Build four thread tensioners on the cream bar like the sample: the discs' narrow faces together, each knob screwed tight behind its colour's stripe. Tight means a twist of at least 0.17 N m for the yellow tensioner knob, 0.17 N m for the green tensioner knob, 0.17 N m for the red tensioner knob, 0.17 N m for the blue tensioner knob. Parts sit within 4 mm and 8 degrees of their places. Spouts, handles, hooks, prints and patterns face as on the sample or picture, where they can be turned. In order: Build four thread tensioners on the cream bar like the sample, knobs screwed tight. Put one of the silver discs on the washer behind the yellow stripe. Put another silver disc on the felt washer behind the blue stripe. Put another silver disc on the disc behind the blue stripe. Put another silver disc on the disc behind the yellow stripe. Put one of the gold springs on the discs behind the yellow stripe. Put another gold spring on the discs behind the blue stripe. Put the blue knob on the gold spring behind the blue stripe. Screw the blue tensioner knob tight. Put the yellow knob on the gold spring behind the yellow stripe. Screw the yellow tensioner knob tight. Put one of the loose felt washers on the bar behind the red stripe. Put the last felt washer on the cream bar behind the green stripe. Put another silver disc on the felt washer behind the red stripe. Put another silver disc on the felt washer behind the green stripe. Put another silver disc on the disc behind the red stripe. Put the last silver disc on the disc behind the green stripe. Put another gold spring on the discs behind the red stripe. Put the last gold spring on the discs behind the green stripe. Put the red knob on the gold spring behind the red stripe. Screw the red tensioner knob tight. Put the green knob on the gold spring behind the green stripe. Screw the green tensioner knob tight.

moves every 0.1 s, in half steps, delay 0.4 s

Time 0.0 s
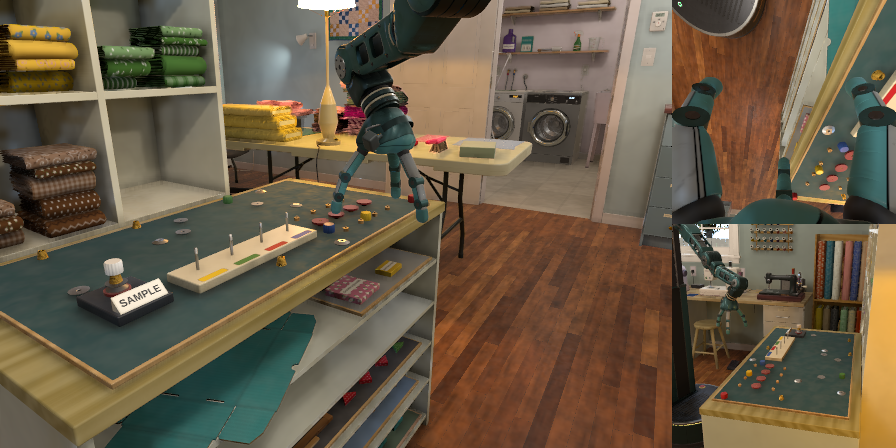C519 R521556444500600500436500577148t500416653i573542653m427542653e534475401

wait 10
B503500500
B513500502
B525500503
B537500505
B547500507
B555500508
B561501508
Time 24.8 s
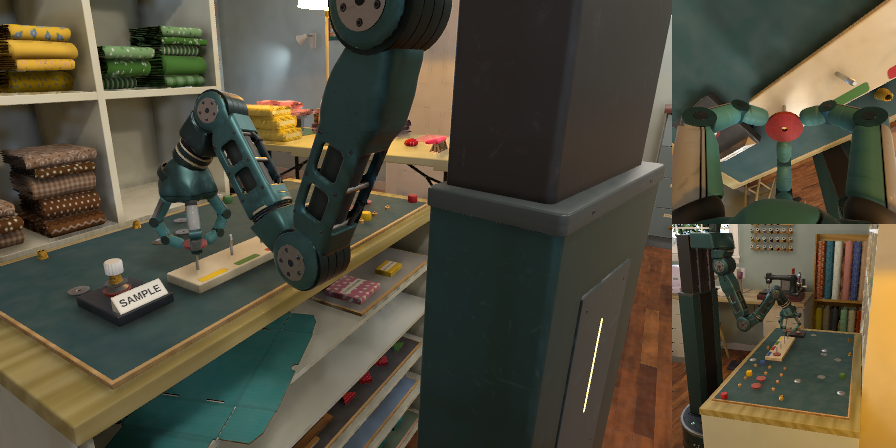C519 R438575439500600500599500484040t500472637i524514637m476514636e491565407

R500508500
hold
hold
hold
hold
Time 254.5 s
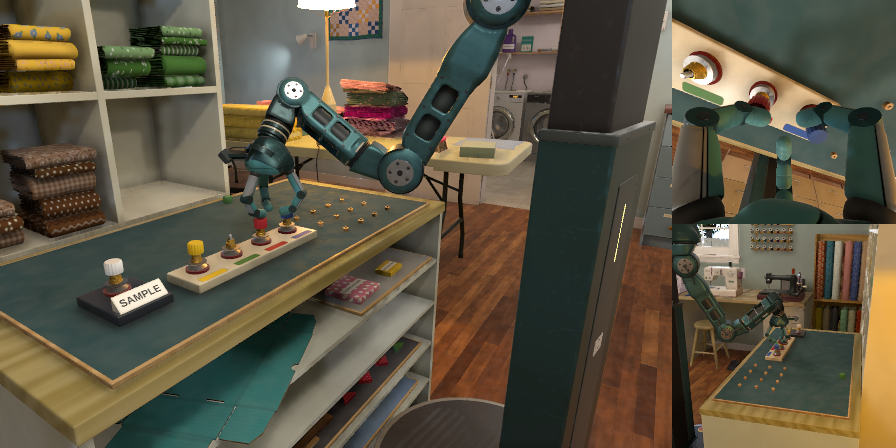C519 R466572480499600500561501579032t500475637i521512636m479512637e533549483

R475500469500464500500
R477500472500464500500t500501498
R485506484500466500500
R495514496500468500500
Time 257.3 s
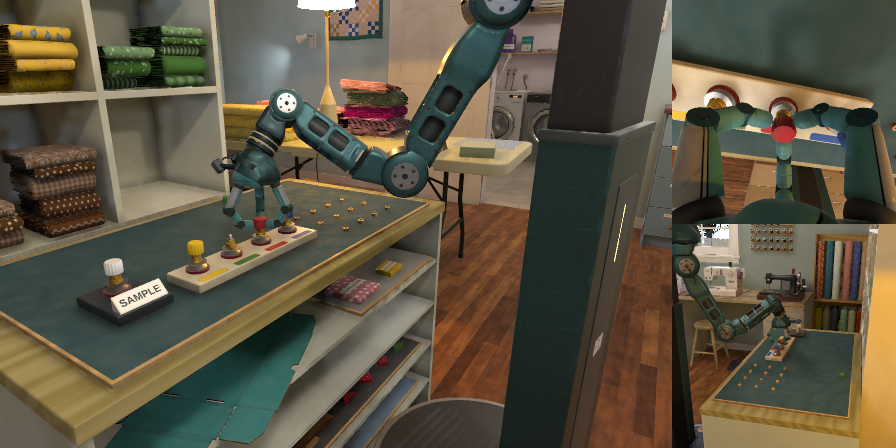C519 R461577473500600500574500567028t500477635i518511635m481511636e533550479

R500498500500498500500t500504500i496498500m502499500
R500500500500514500500t500502498i497498498m504498497
R501500502500546500500t500507495i491495493m511494492
R501500502500578500500t500511491i485491488m516491487
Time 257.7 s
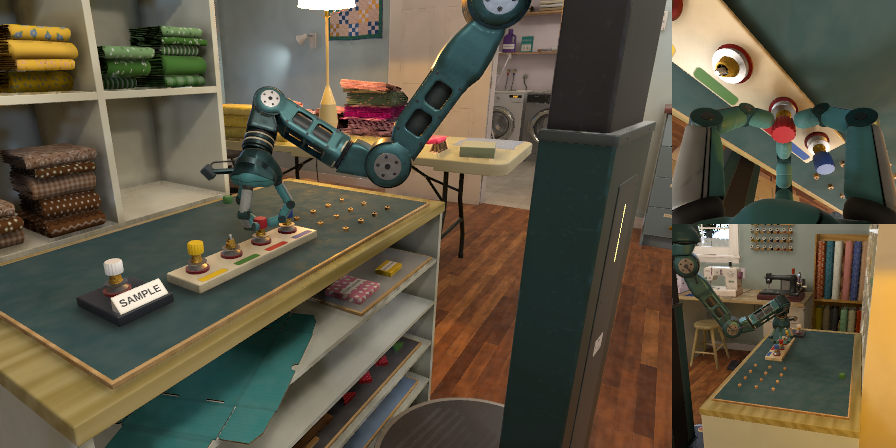C519 R461577473500600500526500597025t500480637i518510636m482511637e526546481

R500500500500590500500t500509494i488493491m513493491
R500498500500590500500t500510493i487493491m514492490
R500498500501586502500t500511492i485492489m516491488
R500498500501578502500t500509494i488493492m513492491
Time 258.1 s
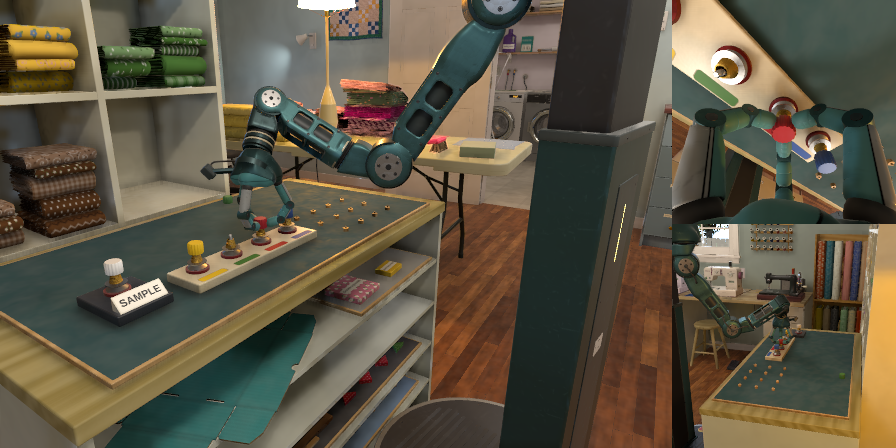C519 R461577473500600500538500592021t500481637i516509636m483510637e527547481

R499498498501552502500t500503498i496498497m505497497
R499498498500526500500t500499500i501500500m499500500
R499498498500506500500t500498500i501501500
R500498500500488500500t500498500i502501500m498501500
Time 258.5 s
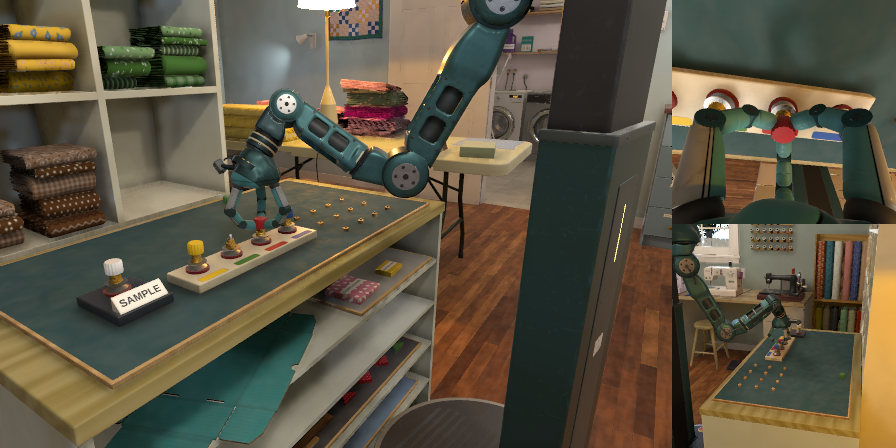C519 R461577473500600500587500549020t500482636i516509636m483510636e535550478

R500500500500456500500t500498500i502501500m498501500
R500500500500426500500t500498500m498501500
R500500500499414498500
R500500500499414498500i501501500
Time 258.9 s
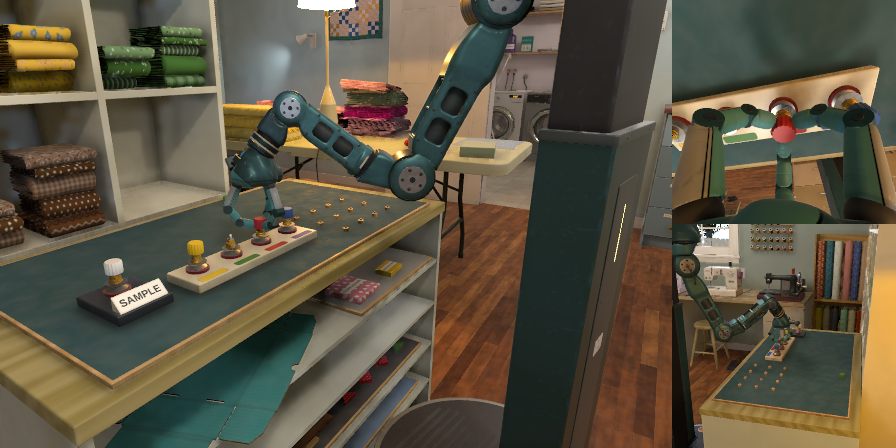C519 R461577473500600500596500527023t500480637i517510636m482510637e536551476

R500500500500414500500t500499500
R500500500500418500500t500503500i498499500m503498500
R498500501500444500500t500505500i496498500m505497500
R498500501497474499500t500505500
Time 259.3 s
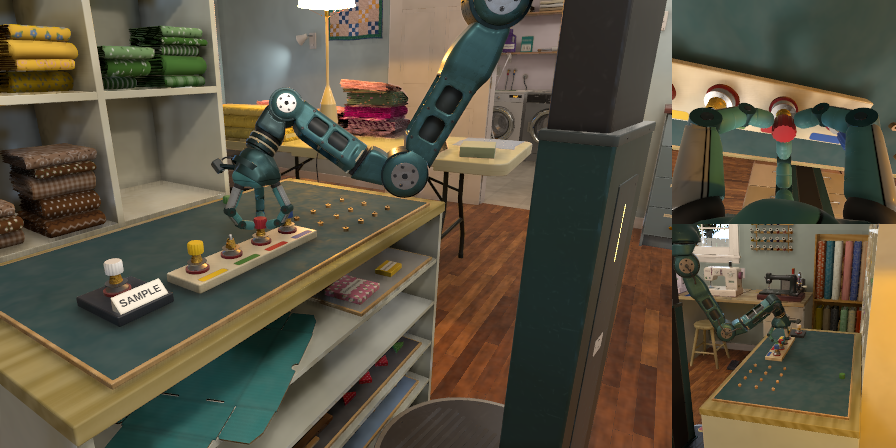C519 R461577473500600500579500561027t500478637i519511636m480511637e533549479

R501500502499496498500t500499500i496498500m501500499
R501500502500514500500t500502498i497498498m504498497
R500500500500546500500t500507494i491495493m511494492
R500500500500576500500t500510494i488493491m514492491
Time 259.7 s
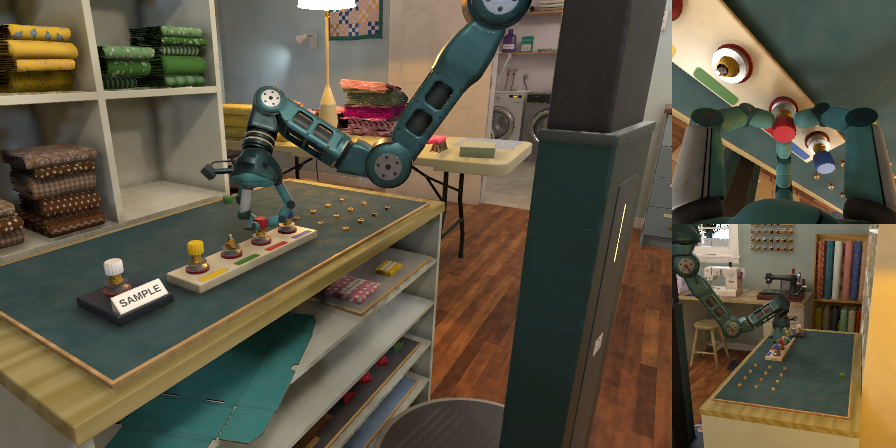C519 R461577473500600501526500597024t500480637i518510636m482510637e526546481

R502498499500590500500
R500498500501592502500t500510494i488493492m514491490
R499498498501594502500t500512492i486492489m515491488
R497498499501588502500t500513491i485491488m517490487
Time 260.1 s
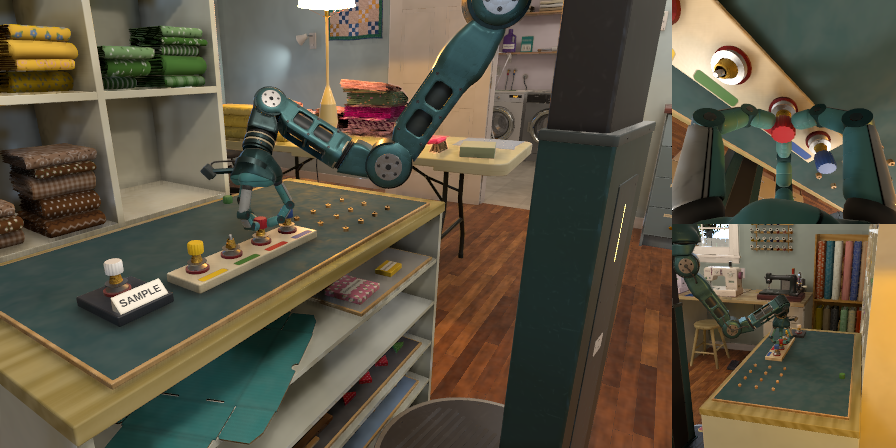C519 R461577473500600500538500592021t500481636i516509636m483510636e527547481

R498498501500556500500
Rt500512492i484490487
hold
hold
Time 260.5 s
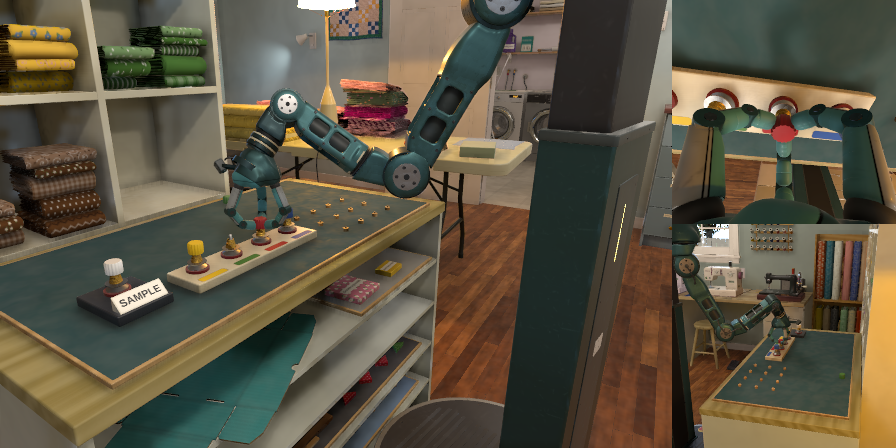C519 R461577473500600500588500548020t500482636i516509636m484509636e535551478

Rt500506496i491495494m509495494
Rt500500499i499500500m501500500
Rt500499500i501500500m499500500
Rt500498500i501501500m499501500
Rt500498500i502501499m499501499
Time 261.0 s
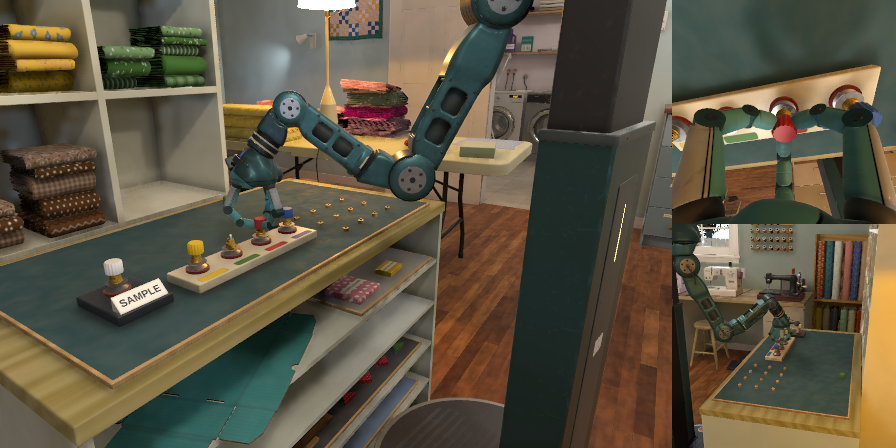C519 R461577473500600500597500526020t500482636i516509636m484509636e536551476

Rt500497500i502501500m498501499
Rt500497500i502501500
Rt500498500
hold
hold
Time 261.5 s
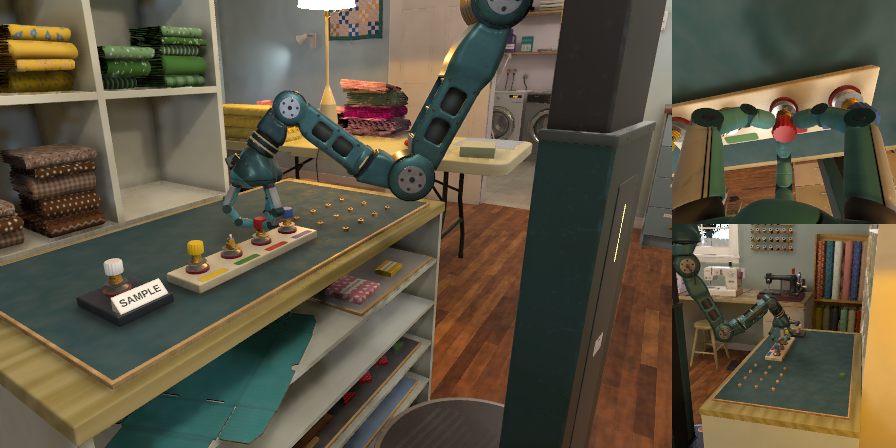C519 R461577473500600500597500525025t500479636i518510636m481511637e536551476

R500486500t500498500i502501500m498501500
R499470503
R494462516499504503500
R487462535500510507500
R477472560498516511500
R465482582496520517500
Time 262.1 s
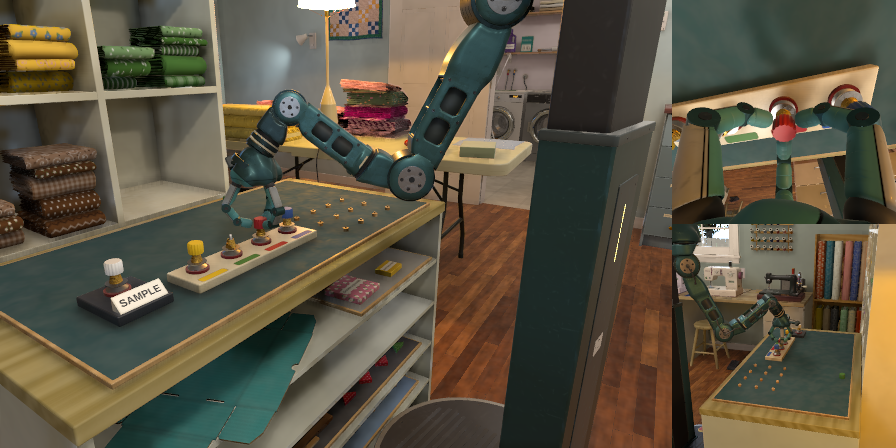C519 R461577473500600500597500525029t500477636i520511636m480511636e535551476

R461492594498522518500
R459498598498524518500
R459502598499522520500
R459502598501520521500
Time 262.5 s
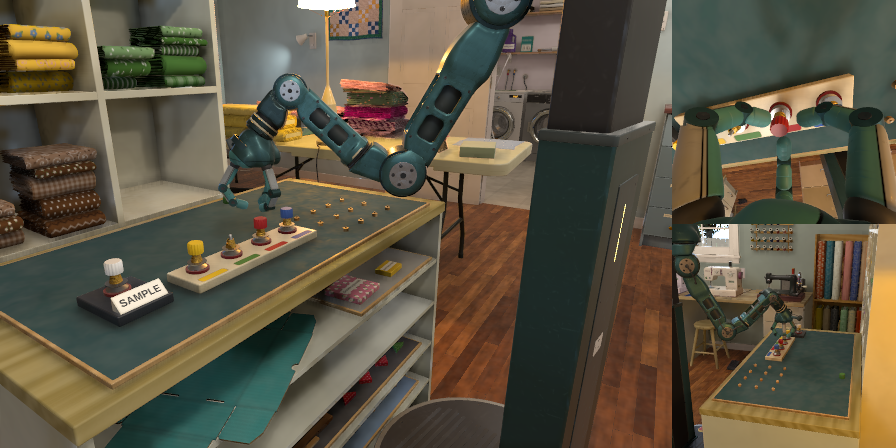C519 R458568480495600499598505518033t500475636i521512636m478512636e532549479

R461502597501520521500
R461502597501518521500
R461506597503516519500
R459506598503516519500
